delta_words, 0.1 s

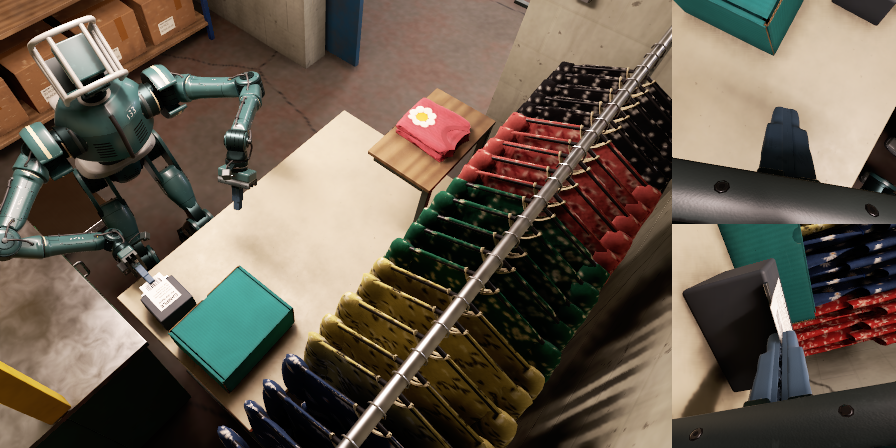R -545 1424 687, 73 3 -69, 1 -100 -4, 0. L -270 1272 875, -5 85 -52, -91 18 38, 0. Base. Camera 1501, 2 84 54, 100 -3 0

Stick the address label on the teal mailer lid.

R right 0 tipaway 0 open 3 L right 0 B500500500
